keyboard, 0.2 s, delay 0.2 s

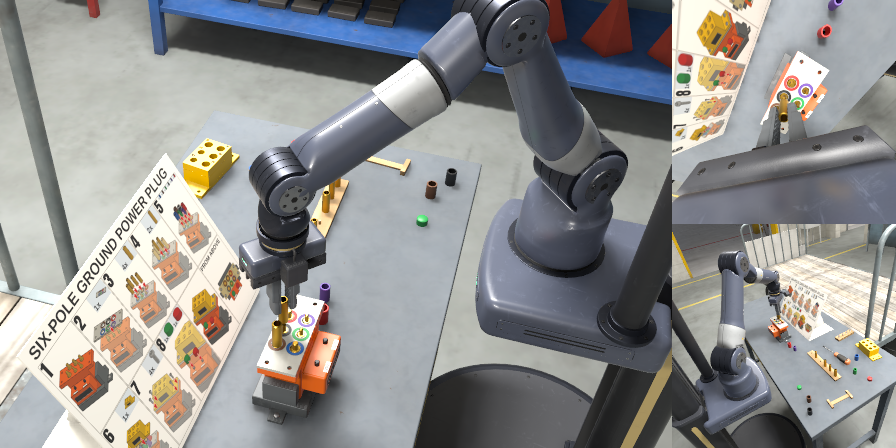R -38 893 805, 0 100 0, 87 0 49, 13. Base. Camera 1893, 3 68 74, 100 -4 0

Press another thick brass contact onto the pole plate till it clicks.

> f3 x6
